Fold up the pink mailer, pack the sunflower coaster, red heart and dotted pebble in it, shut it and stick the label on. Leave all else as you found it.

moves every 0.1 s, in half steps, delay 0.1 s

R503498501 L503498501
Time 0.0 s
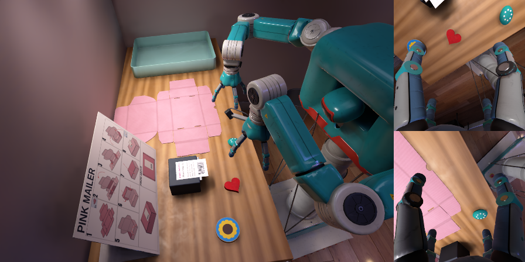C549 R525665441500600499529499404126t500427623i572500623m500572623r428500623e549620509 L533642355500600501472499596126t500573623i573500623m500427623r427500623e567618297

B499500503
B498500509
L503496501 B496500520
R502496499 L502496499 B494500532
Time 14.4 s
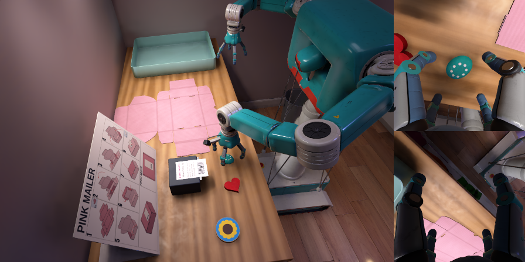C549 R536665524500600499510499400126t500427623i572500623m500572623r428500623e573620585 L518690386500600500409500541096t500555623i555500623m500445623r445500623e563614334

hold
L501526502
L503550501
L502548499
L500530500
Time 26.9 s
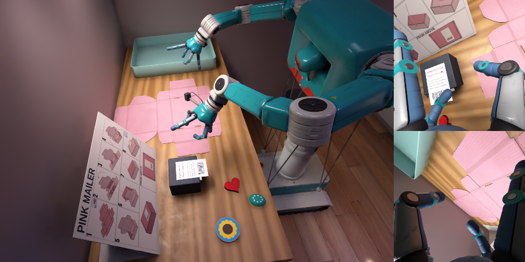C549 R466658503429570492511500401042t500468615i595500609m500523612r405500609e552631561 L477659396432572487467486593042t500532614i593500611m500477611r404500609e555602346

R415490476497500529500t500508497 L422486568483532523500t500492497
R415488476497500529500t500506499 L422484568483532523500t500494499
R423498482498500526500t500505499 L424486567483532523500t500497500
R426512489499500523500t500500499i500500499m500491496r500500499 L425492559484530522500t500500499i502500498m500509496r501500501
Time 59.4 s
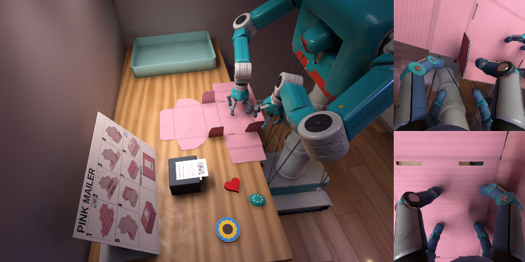C549 R540699458500600499579499438079t500453623i550500624m500546623r450500623e550630529 L559677416480595523415472544070t500542623i541500623m500459623r458500623e570607330

Rr507500500 L494510449515566524500e552452432
Ri497500500r508500500 L495510446514566522500
Ri496500501 L493510447514566522500
Rr508500501 L495518451517560525500
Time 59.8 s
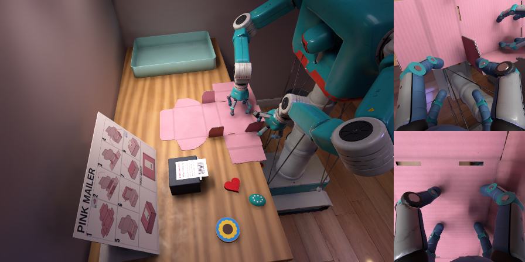C549 R540699458500600499578499438080t500453623i550500623m500547623r451500623e550630529 L558679404480588542452453574070t500542623i541500623m500459623r458500623e581596318

Ri495500501r508500501 L502548452535536524500
Ri494500501 L513576451552514522500
Rr508500501 L515576463540502515500
Ri493500501 L504554487517500507500
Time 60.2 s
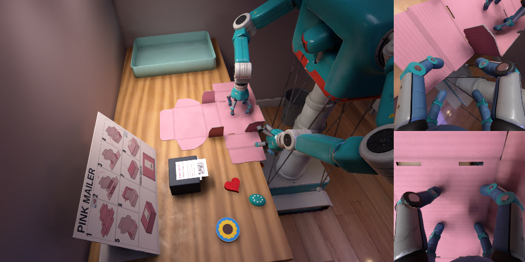C549 R540699458500600499578499438080t500453623i550500623m500547623r452500623e550630529 L559692394478570568478428566070t500542623i541500623m500459623r458500623e593603312

Ri492500500r509500500 L478528500
L459508499499500498500
Ri491500500 L463468503492500497500
Ri491500500m500509501 L481430512484500495500
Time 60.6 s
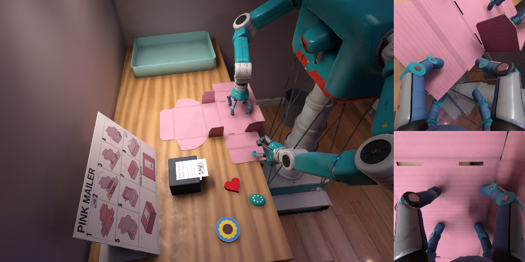C549 R540699458500600499578499438081t500453623i549500623m500548623r453500623e550630529 L554696393477567570480426564070t500542623i541500623m500458623r458500623e587602315

Ri491500500 L494412523478498493500
Ri490500500m500508501r508500500 L496414536477500491500
L494420548480500492500
Rr507500500 L492426558480500492500
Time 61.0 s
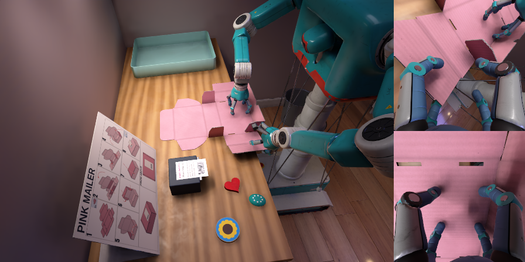C549 R540699458500600498578499438081t500453623i547500623m500548623r454500623e550630529 L552679399480578559476438575072t500542623i541500623m500457623r458500623e581587317

Rm500507501e507510496 L490436568478500493500m500502500e437460553
Re502502495 L488446576478500493500m500503500e426464570
Rr506500501 L487458583480500492500e425472585
Ri493500501m500506501r505500501 L489470587480500492500m500504499e427480597
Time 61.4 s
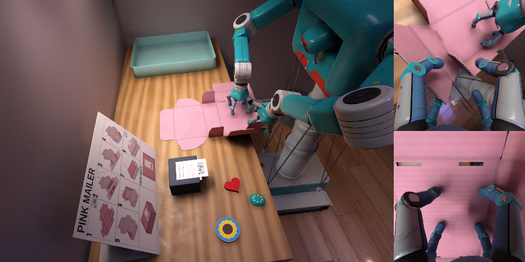C549 R540699458500600498578499438081t500453623i546500623m500548623r455500623e549629529 L550666414484587546473452583072t500542623i541500623m500456623r458500623e566580331

L488482590479500495500e430484611
Ri494500501 L487490588481500494500
Rr504500500 L492468545492500497500m500503500
Rm500505501 L502438490503500501500m500503500
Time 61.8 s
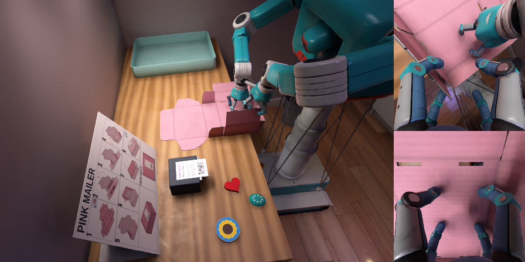C549 R540699458500600498578499438081t500453623i546500623m500548623r455500623e549629528 L548663432489594533471465589070t500542623i541500623m500458623r458500623e555576350

R505506504 L504444469505500502500
R505490504r503500500 L502474486
R502486504i498500500m500504500 Lm500499500
Ri504500500m500499500r497500500 Lm500498500
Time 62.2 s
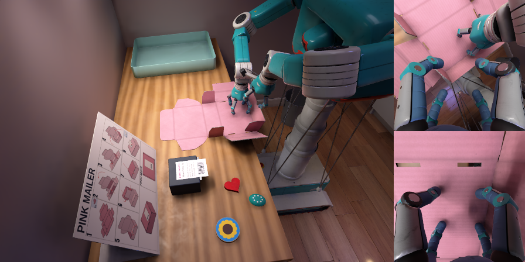C549 R540698458500600500578500438085t500453623i541500624m500552624r458500623e549629529 L548654428488593535471463588068t500542623i541500623m500461623r458500623e558571345

Ri505500499m500495499r496500500
R502496499i505500499
R500494500t500502500i497500500m500500499r503500500 Lt500502500i503500500m500497500r498500500
R488458502t500511500i488500500m500494500r512500500 Lt500505500i506500500m500494500r495500500
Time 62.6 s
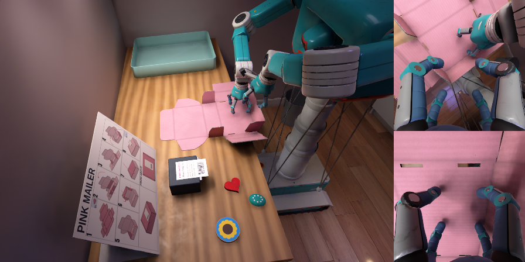C549 R540697458500600500578500437081t500453623i545500623m500548623r454500623e549628529 L548654428488593535471463588070t500542623i541500623m500459623r458500623e558571345

R472412503t500512500m500488500
R460394510499500498500t500512500i488500500r512500500
R450402517499500494500t500512500i488500500m500488500r512500500 L500500500500502500500
R430434534494500485500t500508500i495500500m500488500r506500500 L489516508490526503500
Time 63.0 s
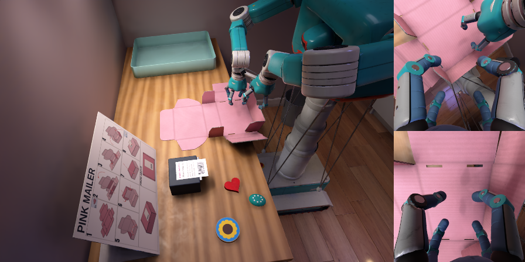C549 R533680460500600500578500437058t500466623i533500623m500538623r467500623e544618532 L548654428488593535471463588079t500546623i546500623m500454623r454500623e558571345

R407472551491500473500t500506500i494500500m500488500r506500500 L472536519478554505500
R396494564488500468500t500504499i494500499m500496499r506500499 L463544528471570506500
R396498564487500471500t500514495i480500492m500484494r520500492 L461546529471576504500
R433496540491500482500t500502499i497500499m500497499r503500499 L464546526471576504500
